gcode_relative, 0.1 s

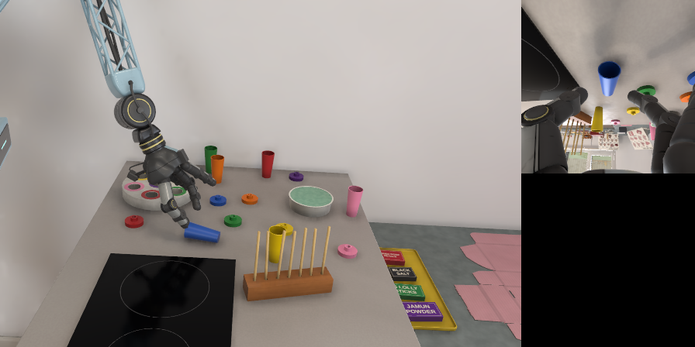R 597 26 80, 43 -24 -87, 46 89 -1, 64, tips 0 -45 176, 30 125 157, 0 42 178, -30 125 157. Camera 452 -1009 687, 27 86 -43, 96 -27 7

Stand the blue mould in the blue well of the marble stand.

G91 G1 X-0.1 Y-0.4 Z-11.9 A0.4 B-0.3 C0.0 S56.1
M100 (thumb) 0.0 2.0 0.0
M100 (middle) 0.0 -2.0 0.0
